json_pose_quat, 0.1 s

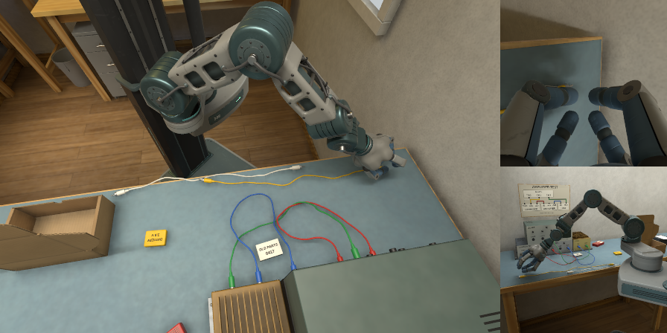R 695 180 62, 54 55 -64, 82 -18 54, 26, tips 0 -22 158, 22 0 157, 0 22 157, -23 0 157. Base. Camera 606 -381 664, -33 41 -85, 79 61 -1
{"arm": {"position": [0.695, 0.180, 0.062], "rotation": [0.003, -0.639, -0.642, -0.424], "gripper": 0.026, "thumb": [0.000, -0.022, 0.158], "index": [0.022, 0.000, 0.157], "middle": [0.000, 0.022, 0.157], "ring": [-0.023, 0.000, 0.157]}, "base": [0.000, 0.000, 0.000]}

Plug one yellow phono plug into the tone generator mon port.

{"arm": {"position": [0.695, 0.187, 0.049], "rotation": [0.002, -0.639, -0.642, -0.424], "thumb": [0.000, -0.022, 0.157], "ring": [-0.023, 0.000, 0.158]}}
